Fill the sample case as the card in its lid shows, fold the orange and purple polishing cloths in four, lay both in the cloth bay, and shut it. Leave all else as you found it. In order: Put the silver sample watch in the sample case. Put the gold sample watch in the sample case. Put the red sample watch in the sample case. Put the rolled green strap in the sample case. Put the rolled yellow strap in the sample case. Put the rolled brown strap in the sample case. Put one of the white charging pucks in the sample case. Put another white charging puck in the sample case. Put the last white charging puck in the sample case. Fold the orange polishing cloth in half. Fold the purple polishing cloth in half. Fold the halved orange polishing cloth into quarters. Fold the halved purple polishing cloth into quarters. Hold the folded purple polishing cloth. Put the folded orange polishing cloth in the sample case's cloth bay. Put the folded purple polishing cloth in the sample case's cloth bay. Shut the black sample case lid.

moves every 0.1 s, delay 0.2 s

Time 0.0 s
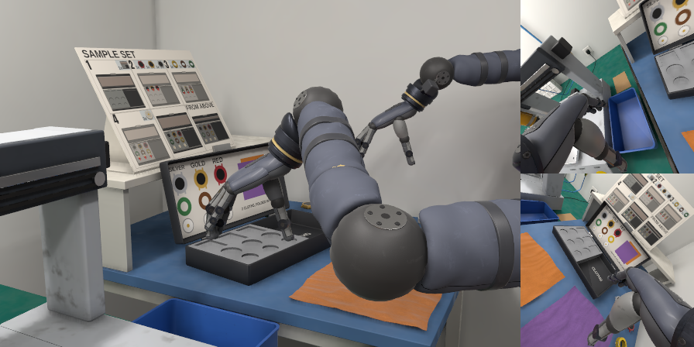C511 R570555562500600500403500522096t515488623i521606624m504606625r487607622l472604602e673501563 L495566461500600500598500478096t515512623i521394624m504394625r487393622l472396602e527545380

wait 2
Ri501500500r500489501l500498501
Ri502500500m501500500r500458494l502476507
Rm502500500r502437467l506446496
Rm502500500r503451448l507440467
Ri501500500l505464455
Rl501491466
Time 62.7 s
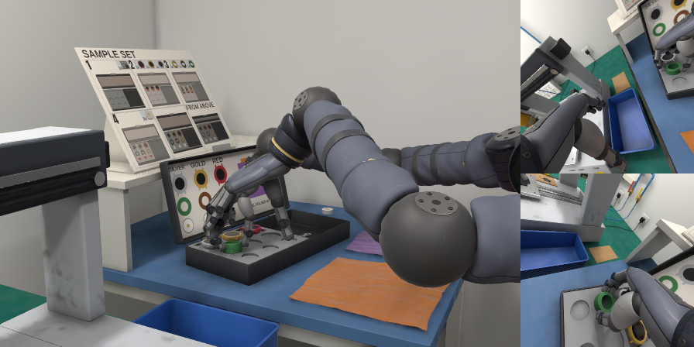C511 R484591523507599487402504479035t515522624i524571625m506574625r490541561l478540555e574561568 L495566462500600500597500477096t515512623i521394624m504394625r487393622l472396602e540543382

Rl500500499
hold
R500500500501500501500
R500499499504500502500
R501499499506500503500
R501499498507500504500
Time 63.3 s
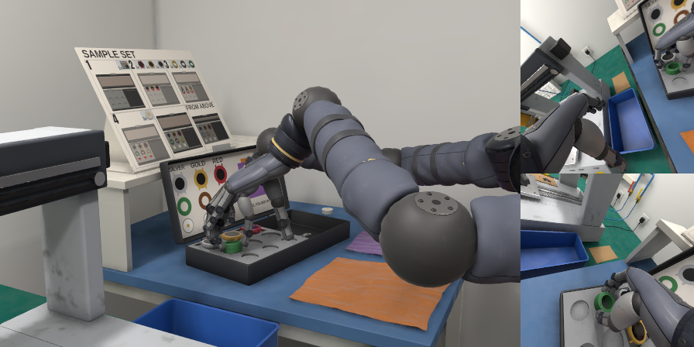C511 R483591523506599488402503479035t515522624i524570625m506574625r490541560l478541554e574561568 L495566462500600500597500477096t515512623i521394624m504394625r487393622l472396602e540543382

R501499498507500504500
R500499499507500504500
R500500499505500503500
R501502499
R501503500501500500500
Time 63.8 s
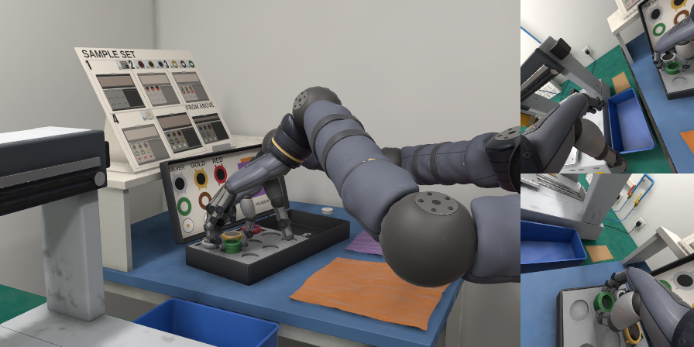C511 R483591523499600500402499479035t515522624i524570625m506574625r490541560l478541554e575560568 L495566462500600500597500477096t515512623i521394624m504394625r487393622l472396602e540543382

hold
R500502500
Rt499504499m500497499
hold
hold
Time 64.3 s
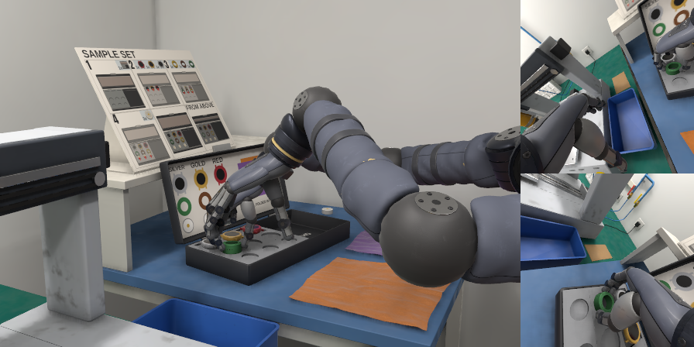C511 R483592523499600502402499479034t515523624i524570625m506574625r490541560l478541554e575560568 L495566462500600500597500477096t515512623i521394624m504394625r487393622l472396602e540543382

hold
hold
R500499500
R500498500501500501500
R500498499505500502500
R500498498509500504500
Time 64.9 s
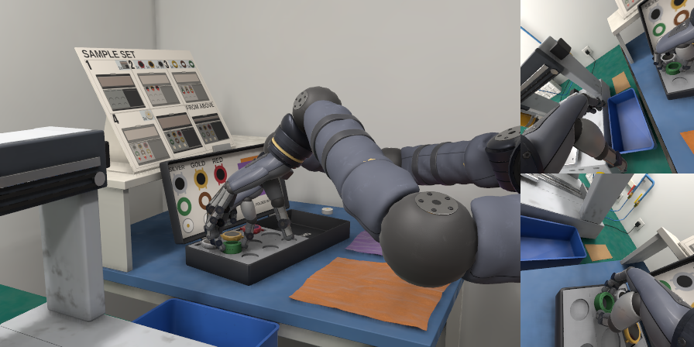C511 R483592523498600502402499479034t514522624i523570625m506574625r490541560l478541554e575560568 L495566462500600500597500477096t515512623i521394624m504394625r487393622l472396602e540543382

R500498497507500503500
hold
hold
hold
R501500500
